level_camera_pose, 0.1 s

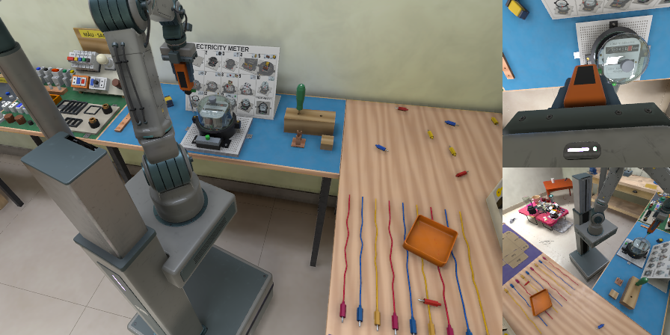R -272 583 1022, 0 100 1, 97 0 -25, 42. Base. Camera 824, -4 72 69, 100 6 0
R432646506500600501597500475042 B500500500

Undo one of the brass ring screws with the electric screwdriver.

R433646504500600501597500475032
